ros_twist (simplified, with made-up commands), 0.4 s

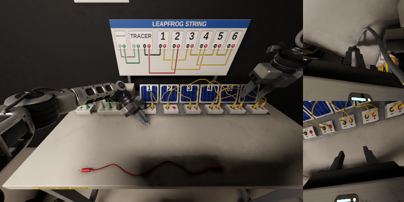R 468 -390 217, 26 0 -97, 0 -100 0, 59. L 501 37 31, -35 -60 -72, 86 -51 1, 11. Base. Head 0 37. Camera 127 0 439, 80 0 -60, 0 -100 0

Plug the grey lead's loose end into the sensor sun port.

right_twist: {linear: {x: 0.000, y: 0.000, z: 0.000}, angular: {x: 0.00, y: 0.00, z: 0.00}}
right_gripper: {position: 0.059}
left_twist: {linear: {x: -0.004, y: 0.140, z: 0.131}, angular: {x: 0.33, y: -0.60, z: -0.35}}
left_gripper: {position: 0.006}
cmd_vel: {linear: {x: 0.000, y: 0.000}, angular: {z: 0.000}}
head: {pan: 0.00, tilt: 0.00}
